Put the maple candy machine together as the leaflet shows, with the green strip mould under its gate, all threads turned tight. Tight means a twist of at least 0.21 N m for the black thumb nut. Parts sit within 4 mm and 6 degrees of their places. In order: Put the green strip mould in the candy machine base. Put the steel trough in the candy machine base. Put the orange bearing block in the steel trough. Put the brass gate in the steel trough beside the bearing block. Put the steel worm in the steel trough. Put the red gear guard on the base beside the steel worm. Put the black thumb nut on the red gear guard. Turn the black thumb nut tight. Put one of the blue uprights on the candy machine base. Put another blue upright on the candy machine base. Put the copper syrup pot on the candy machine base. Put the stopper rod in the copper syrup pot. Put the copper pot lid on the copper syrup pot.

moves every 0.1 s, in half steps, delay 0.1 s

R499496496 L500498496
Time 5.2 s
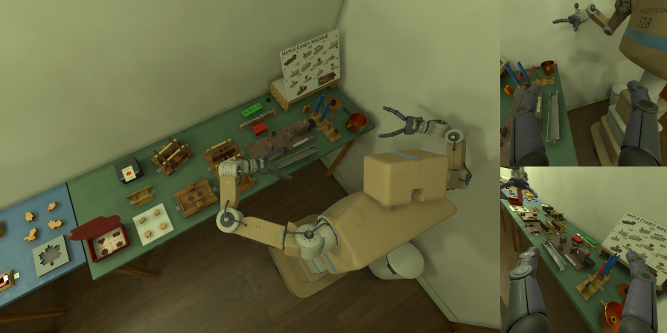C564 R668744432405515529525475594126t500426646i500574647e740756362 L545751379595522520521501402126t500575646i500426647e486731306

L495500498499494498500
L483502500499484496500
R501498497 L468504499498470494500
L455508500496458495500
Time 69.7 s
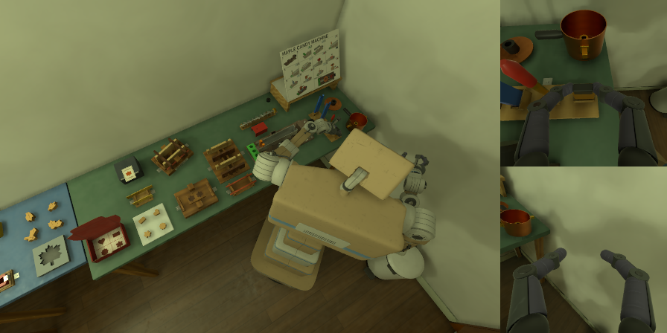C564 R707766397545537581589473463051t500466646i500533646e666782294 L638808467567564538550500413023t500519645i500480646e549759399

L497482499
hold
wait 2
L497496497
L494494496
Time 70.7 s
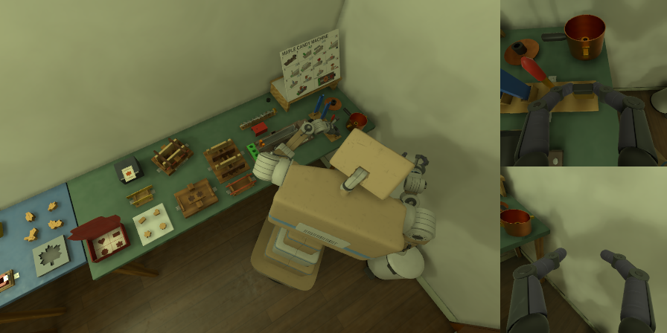C564 R707766397545537581589473463051t500466646i500533646e666782294 L632803464567562541551502414023t500519645i500480646e544764397

L405478457511500494500
L401478458511500494500
L390474458509500495500
L383472456507500495500
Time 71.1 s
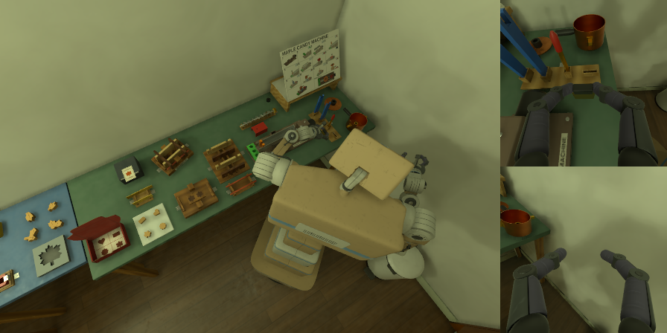C564 R707766397545537581589473463051t500466646i500533646e666782294 L615799457569557545551506414023t500519645i500480646e525776387

L378468458505500496500e396506462
L375466462503500497500e390492469
L373464464e388480476
L376464465e388470476
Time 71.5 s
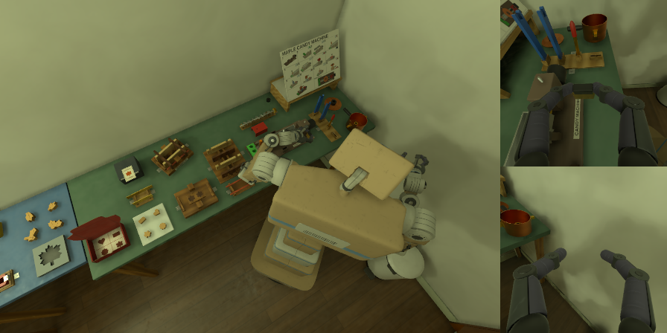C564 R707766397545537581589473463051t500466646i500533646e666781294 L590793448570553548552508415023t500519645i500480646e504778378

L377464467
L375462470
L376460472496500500500
L375460474
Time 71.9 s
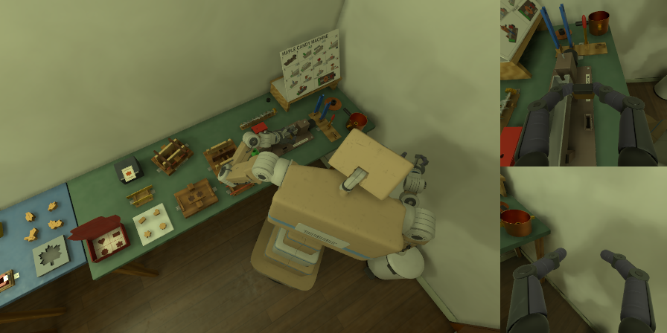C564 R707766397545537581589472463051t500466646i500533646e666781294 L561785441570553548552508415023t500519645i500480646e480769371

L374462477494502502500
L376464478493502505500
L380470481492500507500
L382480482490498508500
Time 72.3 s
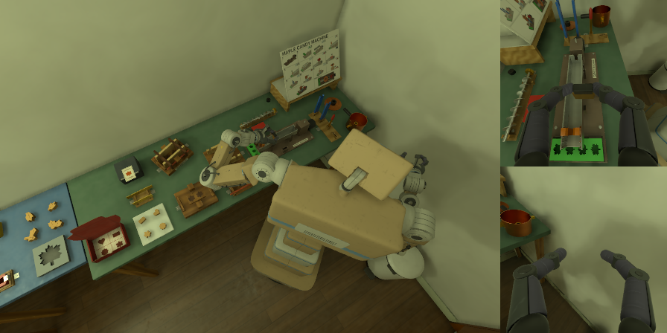C564 R707766397545537581589472463051t500466646i500533646e666781295 L538779436570556545551506414023t500519645i500480646e462755361

L403498487488498509500e469454475
L430516494488498509500e476462488
L463530499e489482493
L487538499497498503500
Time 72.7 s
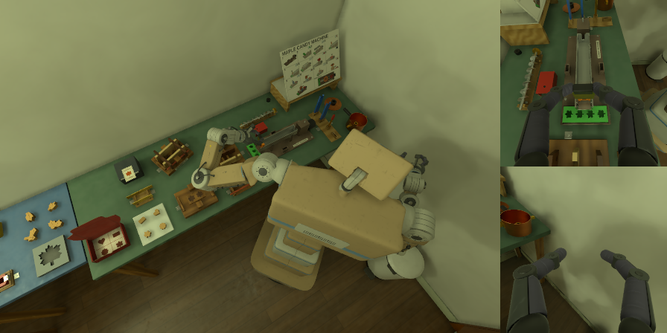C564 R707766397545537581589472463051t500466646i500533646e666781295 L517780434566564541551502414023t500519645i500480646e456746355

L499528496
L500514496
L499504498
hold
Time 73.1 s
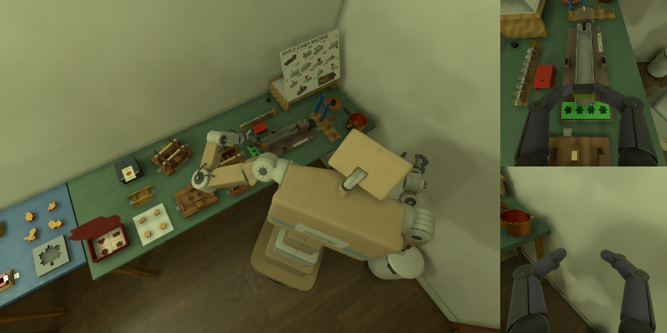C564 R707766397545537581589472463051t500466646i500533646e666782295 L516786434565564541552502415023t500519645i500480646e456746354

hold
L501496497
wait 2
L503496497
L504496494
Lt500470485i500546470
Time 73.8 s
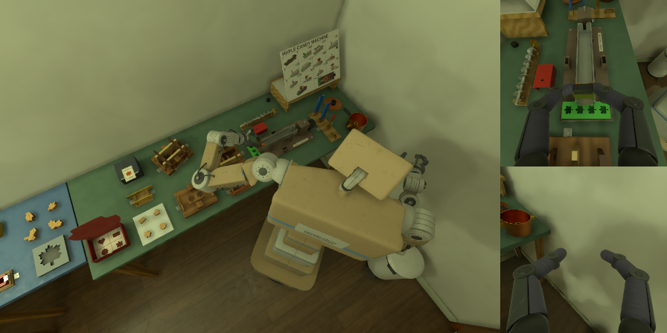C564 R707766397545537581589472463051t500466646i500533646e666782295 L516786434565564541552502415023t500519645i500480646e456747354

hold
L501496497
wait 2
L502496499
L503498501500502500500
L503504501
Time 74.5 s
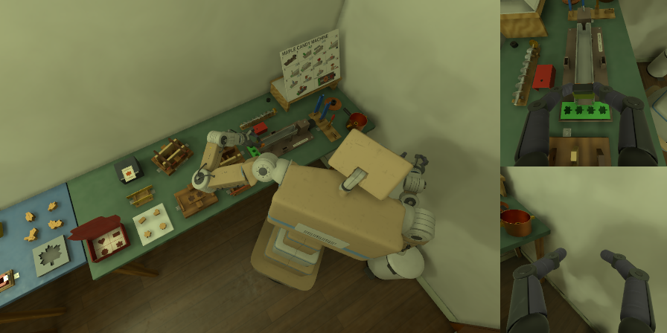C564 R707766397545537581589472463051t500466646i500533646e666782295 L516786434565564541552502415023t500519645i500480646e456747354

L502510499
L500510496
L500506496
L501504497
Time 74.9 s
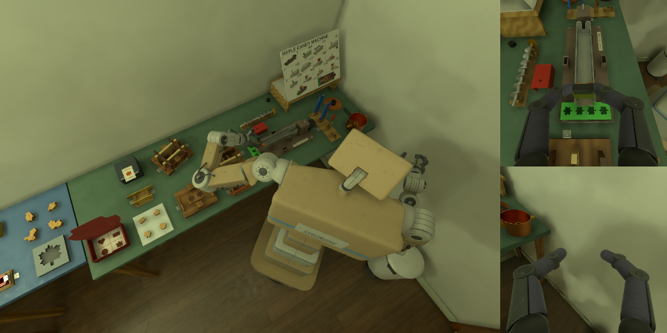C564 R707766397545537581589472463051t500466646i500533646e666782295 L517788434565564540551501414023t500519645i500480646e456747355

L501504497
L501504497
L501504497
hold
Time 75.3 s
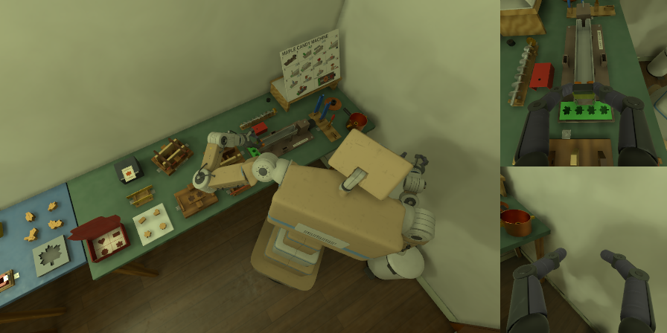C564 R707766397545537581589472463051t500466646i500533646e666782295 L516789434565564540551501414023t500519645i500480646e457748354

hold
hold
L501508497
L501522497501500497500
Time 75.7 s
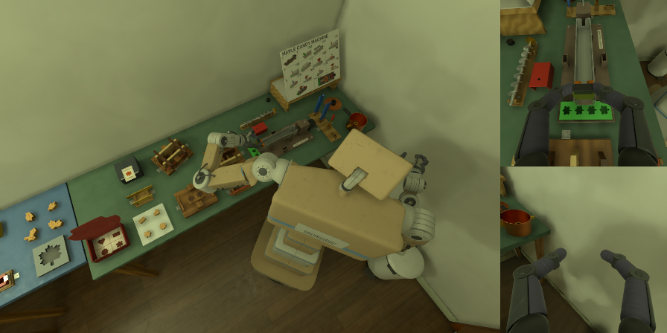C564 R707766397545537581589472463051t500466646i500533646e666782295 L517790434565564540551502414023t500519645i500480646e457748354

L501528497
L501526497
L501522497
L500516496
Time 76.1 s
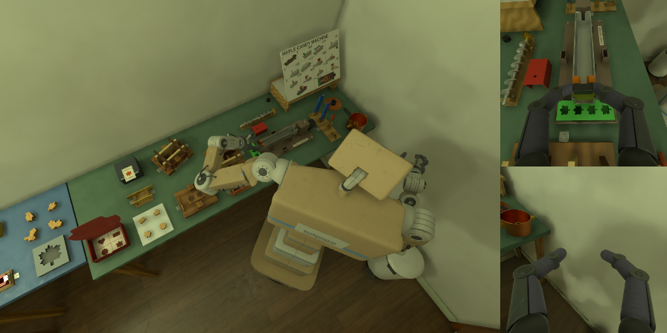C564 R707766397545537581589472463051t500466646i500533646e666782295 L517796434566563540551501414023t500519645i500480646e458750354

hold
L501500497
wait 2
Lt500477490i500537480
Lt500492497i500514495
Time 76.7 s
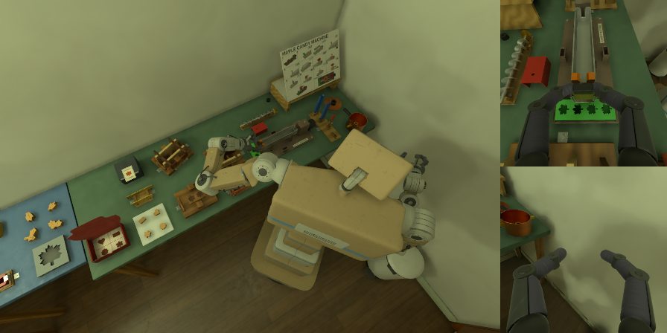C564 R707766397545537581589472463051t500466646i500533646e666782295 L517798434566563540551501414023t500519645i500480646e459751353

Lt500501500i500499500
Lt500503500i500497500
Lt500504500i500496500
Lt500518500i500483499
Lt500521500i500479499
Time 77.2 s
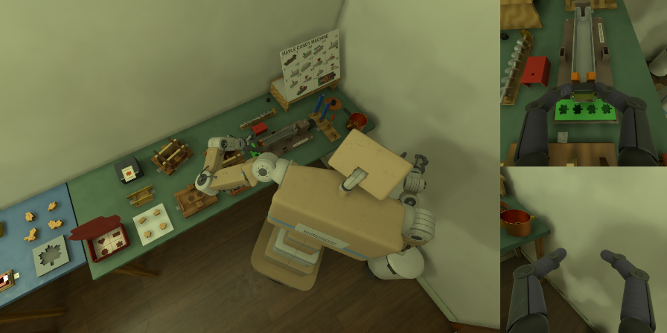C564 R707766397545537581589472463051t500466646i500533646e666782295 L517798434566564540551501414031t500524645i500476647e459751353

Lt500516501i500484500
hold
Lt500501500i500498500
L500494496
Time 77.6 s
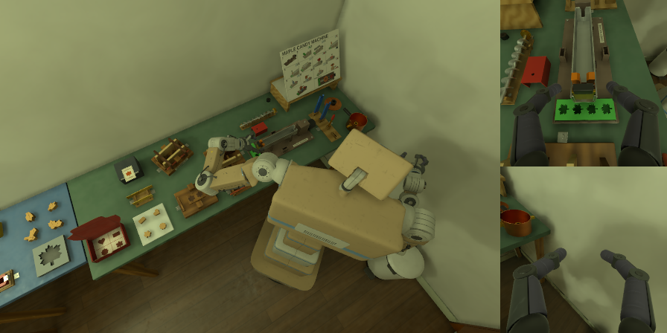C564 R707766397545537581589472463051t500466646i500533646e666782295 L517798434566564540551501414068t500543646i500458647e459751353

L495482493
L491468488
L485452484
L478442482
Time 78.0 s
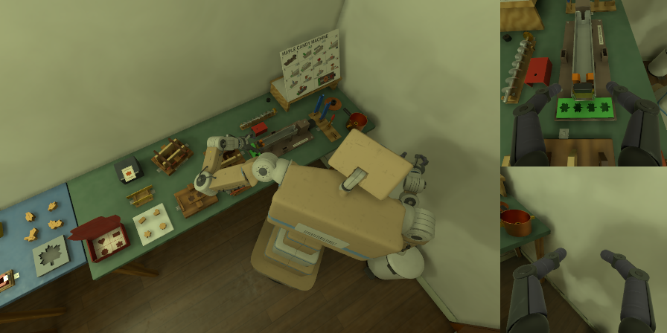C564 R707766397545537581589472463051t500466646i500533646e666782295 L515794433566564540551501414068t500542646i500458646e458750352

L479446489497498497500
L484458497494498496500
L492476501
hold
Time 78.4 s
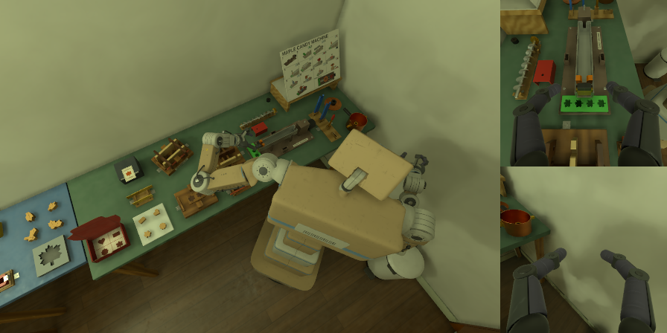C564 R707766397545537581589472463051t500466646i500533646e666782295 L511785431566564539552498415068t500542646i500458646e455745351

L501496497499500498500
hold
hold
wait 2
B500501499
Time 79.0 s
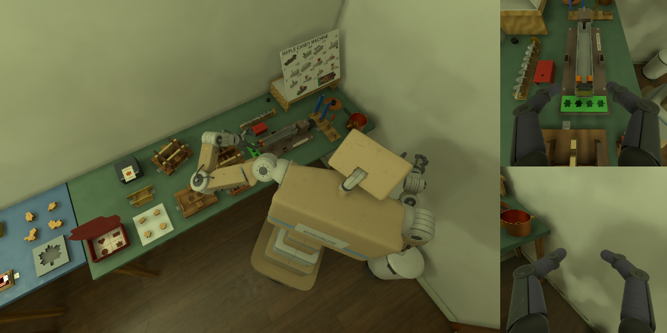C564 R707766397545537581589472463051t500466646i500533646e666782295 L511784431567563539552497415068t500542646i500458646e455745352

B502509493
B505524481
B509539469
L489504506 B511549460
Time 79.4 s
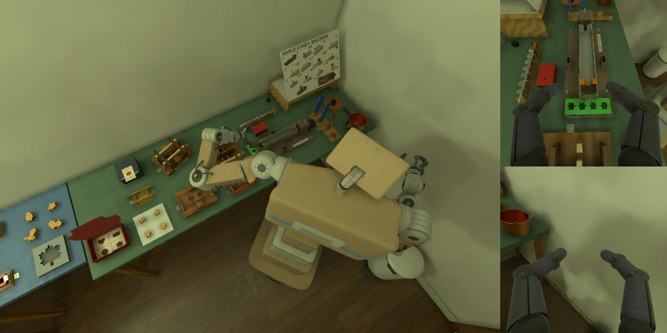C564 R706766396548537580587473460051t500466646i500533646e662782295 L511783437568563537549498413068t500542646i500458646e452745357

B512552458
B511548462
B508537471
B504521482
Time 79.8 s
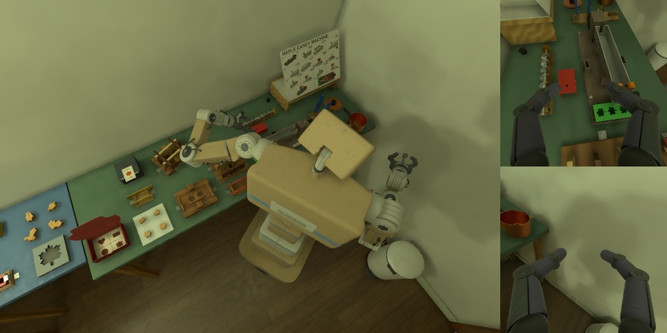C564 R694766396557537574582472450051t500466646i500533646e641782299 L506785459572563528539497408068t500542646i500458646e441745385

hold
hold
hold
hold
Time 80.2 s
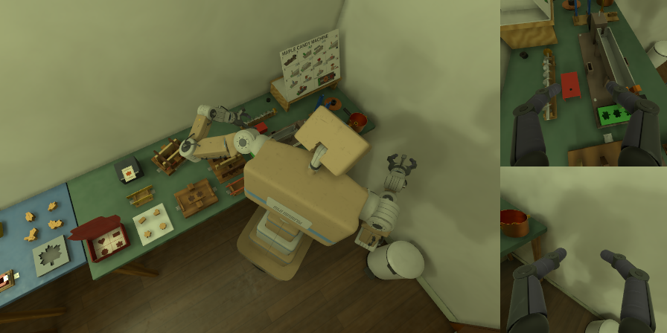C564 R694766394559537572581472448051t500466646i500533646e637781299 L507784461573563527537497407068t500542646i500458646e438745392

hold
hold
hold
hold
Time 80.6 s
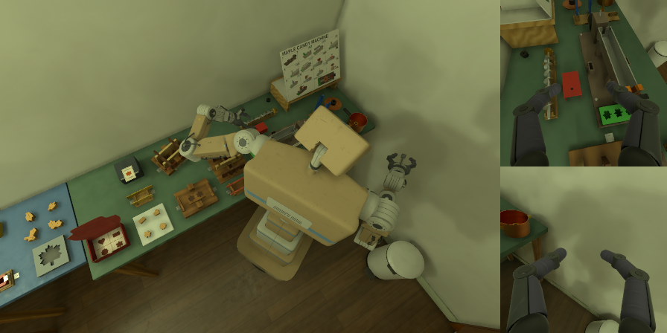C564 R694766395558537572581472449051t500466646i500533646e636782300 L506785462573563527537497407068t500542646i500458646e438745392

hold
hold
L502506512497498499500
L504516528495498498500
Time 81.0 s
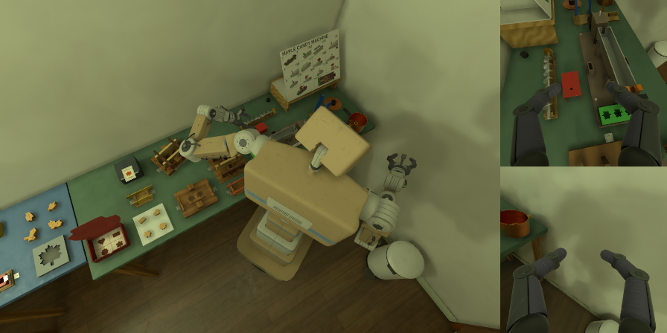C564 R694766394558537572581472449051t500466646i500533646e636782300 L507785462573563527537497407068t500542646i500458646e438745392

L508528544490496495500
L510536556487494494500
L513546574485492493500
L512552583482492492500
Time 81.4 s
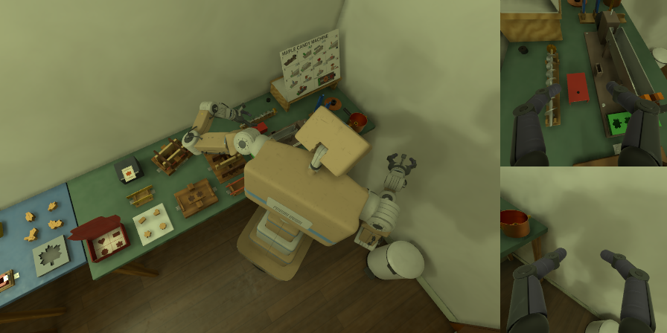C564 R694766395558537572581472449051t500466646i500533646e636782300 L508792472574562524540488409068t500542646i500458646e440744402

L511554586483490494500
L509552582483490494500
L508546572485492495500
L507540566487492494500
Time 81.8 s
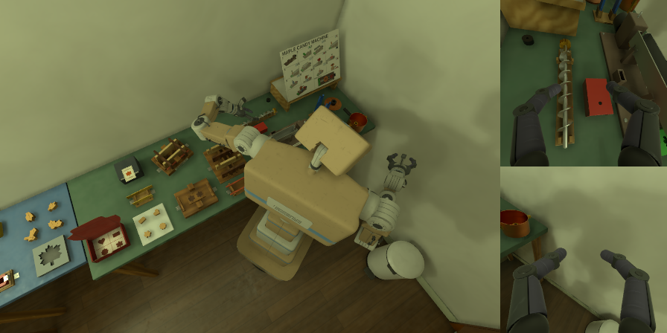C564 R694766395558537572581472448051t500466646i500533646e636782300 L511804490577561520543473414068t500542646i500458646e449743421

L509532552490492497500
L508522538493494498500
L504510522
L501500508499498503500
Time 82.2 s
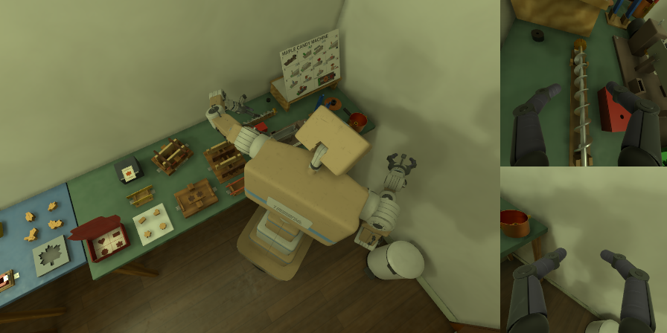C564 R694766395558537572581472448051t500466646i500533646e636782300 L513810500578559519546466418068t500542646i500458646e465742437

hold
hold
L509512495t500498500i500503500
L519528493t500495500i500505500
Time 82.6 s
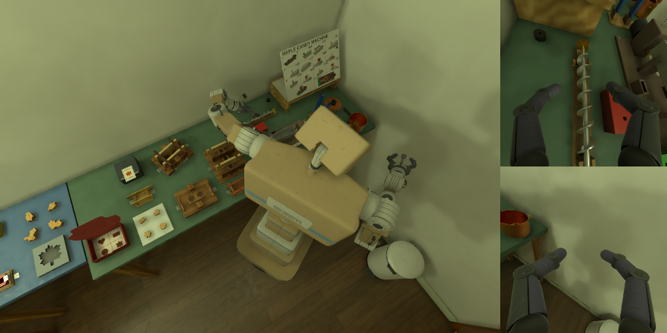C564 R694766394558537572581472448051t500466646i500533646e636782300 L512811501577560519547466418068t500542646i500458646e467741439

L527540492i500505500
L529542493t500495500i500505500
L526534495t500495500i500505500
L518524496t500495500i500505500
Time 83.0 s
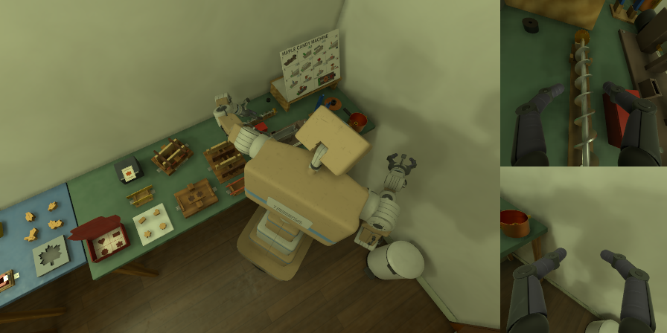C564 R694766395558537572581472448051t500466646i500533646e636782300 L518820500577560519546466418057t500537646i500463646e473745440

L509510495t500495500i500505500
L503500497t500495500i500505500
Lt500495500i500505500
Lt500495500i500505500
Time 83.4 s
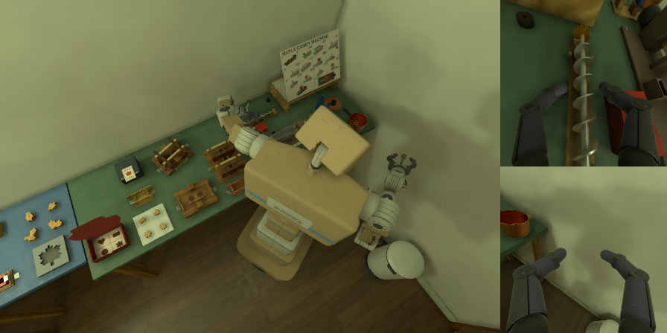C564 R694766394558537572581472448051t500466646i500533646e636782300 L519822500577560519547466418045t500530646i500469647e476746441

Lt500495500i500505500
Lt500495500i500505500
Lt500495500i500505500
L500496496t500495500i500505500
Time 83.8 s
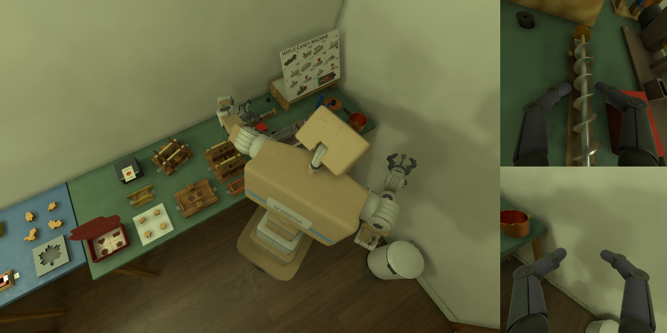C564 R694766394558537572581472448051t500466646i500533646e636782300 L519822500577561519547466418033t500524646i500474646e476746441

Lt500495500i500505500
Lt500499500i500501500
Lt500488496i500518494
Lt500477489i500535483
Lt500469483i500545473
hold
L500488496t500469484i500545473
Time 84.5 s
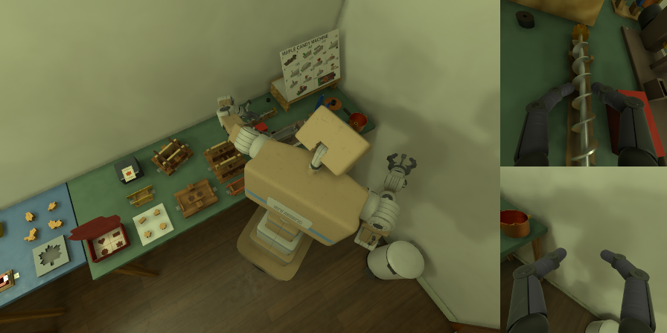C564 R694766394558537572581472448051t500466646i500533646e636782300 L519822500577561519547466418024t500519645i500478646e476746441

L500478496
L500468496
L502462495
L502460495
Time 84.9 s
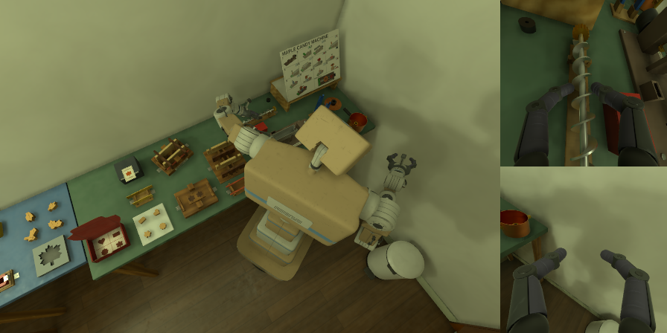C564 R694766395558537572581472449051t500466646i500533646e636782300 L519820500577561519547466418024t500519645i500478646e473746440

L500464496
L500476496
L500488496
L500492496
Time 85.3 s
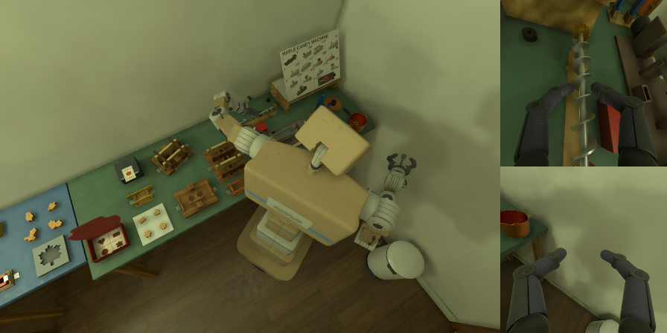C564 R694766394558537572581472448051t500466646i500533646e636782300 L519814500577561519547466418024t500519645i500478646e469746437

hold
hold
L516486485501502497500
L531474475501506497500
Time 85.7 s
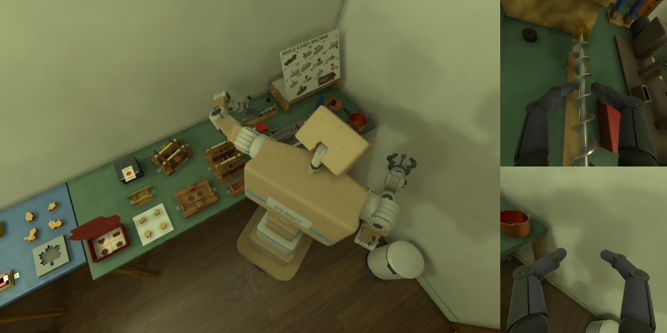C564 R694766395558537572581472448051t500466646i500533646e636782300 L519814500577561519547466418024t500519645i500478646e468746437

L547466465500510496500
L559458459502512495500
L576456452504516492500
L589452447504518492500
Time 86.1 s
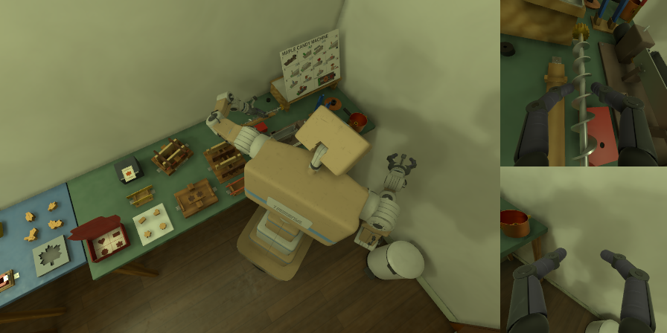C564 R694766394558537572581472448051t500466646i500533646e636782300 L528808494580558515541466415024t500519645i500478646e465749433

L600450448503518490500
L604452448503518490500
L609452449502518489500
L611454448503518490500
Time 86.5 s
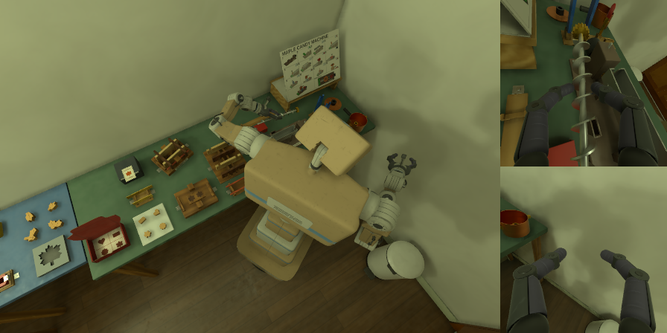C564 R694766394558537572581472448051t500466646i500533646e636782300 L549799484584553506528466410024t500519645i500478646e468754431

L608454451503518490500
L608454451503518490500
L610454450503518490500
L611454450501516491500
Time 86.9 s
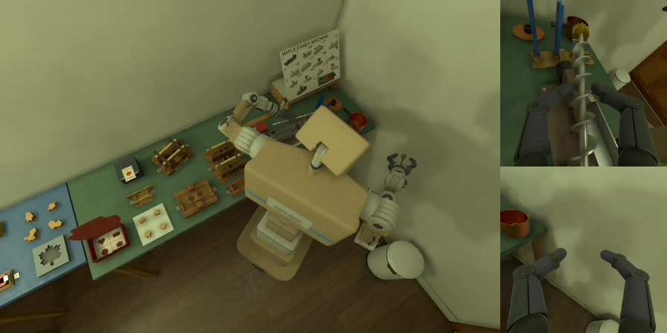C564 R694766394558537572581472448051t500466646i500533646e636782300 L575789472588547494512466407024t500519645i500478646e478758433

L610456452502516493500
L608456453502516493500
L605460456502516493500
L600464458500514494500
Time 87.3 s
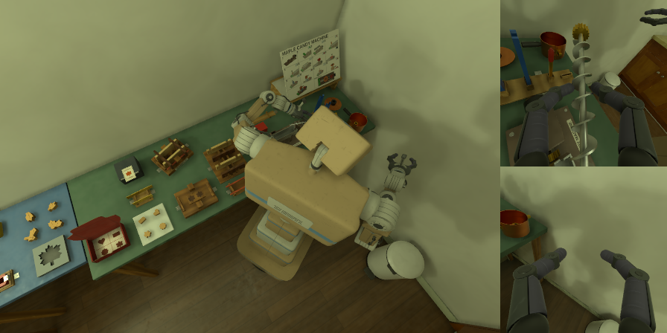C564 R694766394558537572581472448051t500466646i500533646e636782300 L595781463589543485501466406024t500519645i500478646e495759437

L588472463500512494500
L574480468500512496500
L559486474500510496500
L542490480500508496500
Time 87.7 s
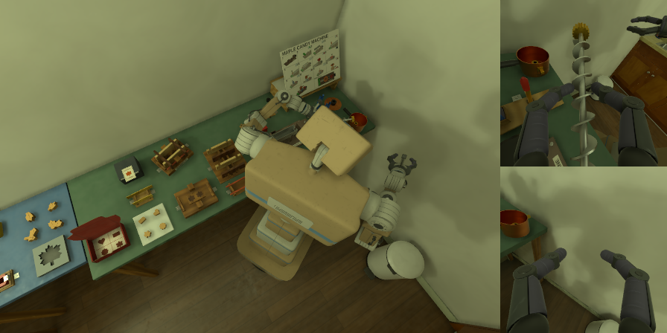C564 R694766394558537572581472448051t500466646i500533646e636782300 L616776455589539475489467406024t500519645i500478646e511756439

L521494488
hold
hold
hold
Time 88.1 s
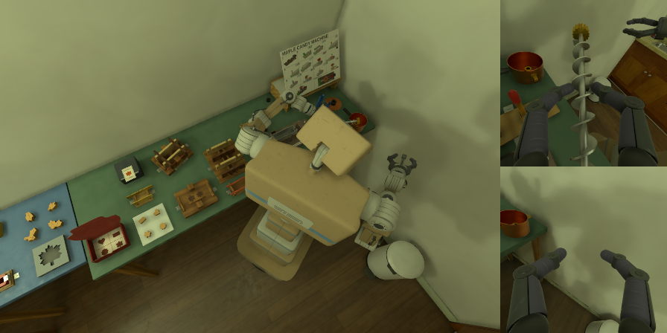C564 R694766394558537572581473448051t500466646i500533646e636782300 L621775453588538473486467407024t500519645i500478646e516755439

hold
hold
L496496500
hold
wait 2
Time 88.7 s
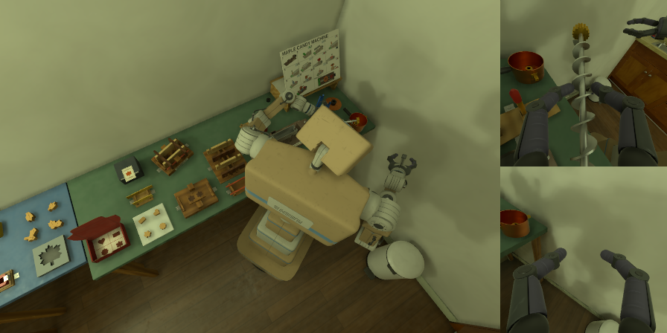C564 R694766394558537572581472448051t500466646i500533646e636782300 L620775453589538473486467407024t500519645i500478646e516755440

B499500503
B498500512
B495499525
B493498539
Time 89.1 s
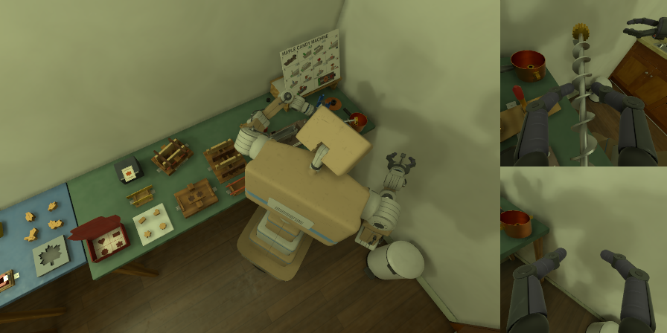C564 R693766397557537574582473450051t500466646i500533646e636782301 L618775454589538475488467406024t500519645i500478646e514755439

B490497551
L497496497 B488497561
B487496570
B486496574
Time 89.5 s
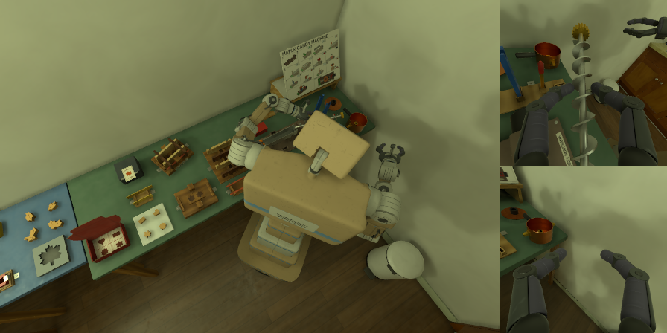C564 R683766411546537581588473462051t500466646i500533646e640782308 L601775457592538487501467406024t500519645i500478646e500755427

B485495578
B485496578
B486496576
B487496571
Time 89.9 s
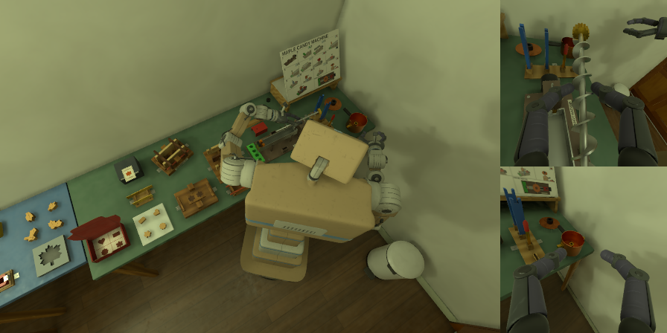C564 R660766432525537590595472485051t500466646i500533646e644782321 L569775457592538510524467409024t500519645i500478646e480755406

B488496564
B490497553
B492498544
B494499531
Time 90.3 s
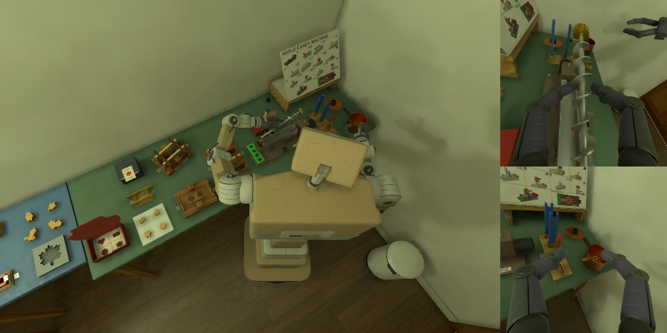C564 R641766444509537593596472502051t500466646i500533646e644782332 L547775452589538526540467414024t500519645i500478646e468755386

B496499517
hold
hold
hold
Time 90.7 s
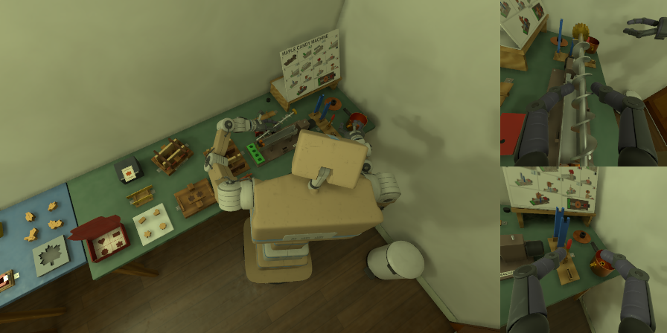C564 R636766446505537593596472506051t500466646i500533646e644782336 L541775451587538530543467416024t500519645i500478646e465755378

hold
hold
L515496501502504499500
L532500505501508497500
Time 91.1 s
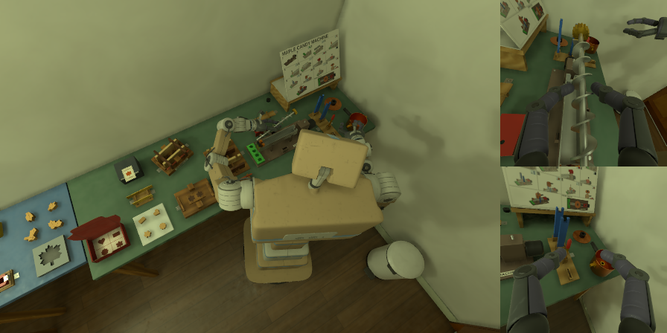C564 R636766446505537593596472506051t500466646i500533646e644782336 L542775451588538530543467416024t500519645i500478646e465755378

L530516506501508497500
L518532502502506499500
L507540497
L500536496
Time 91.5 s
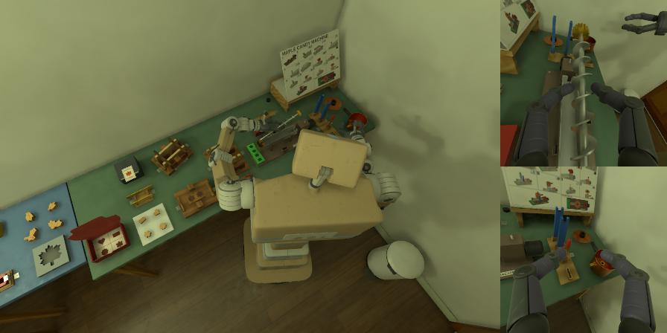C564 R636766447505537593596473506051t500466646i500533646e644782336 L548780452590536525538467414024t500519645i500478646e470752382

L499526496500500500500
L499512496
hold
hold
